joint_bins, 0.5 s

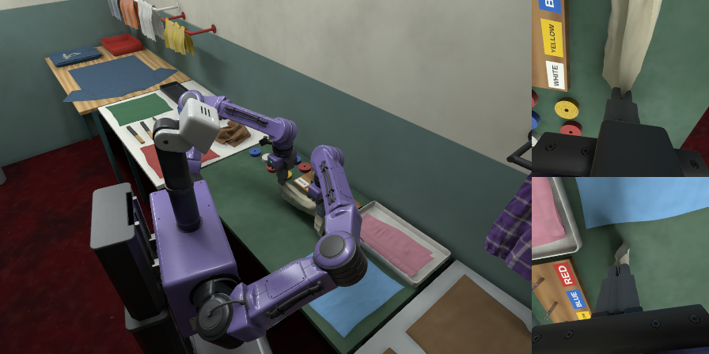R joints 119 12 80 85 -27 -108 -1, 462 31 111, 0 0 -100, -96 -28 0, 3. L joints 156 52 42 120 -24 -100 6, 405 227 111, 0 0 -100, -96 -28 0, 2. Torso joints 542. Base. Camera 47 -633 887, 25 73 -63, 94 -35 -3

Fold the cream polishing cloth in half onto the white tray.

125 143 125 167 112 148 140 0 115 149 140 160 108 130 153 2 128 128 128 128
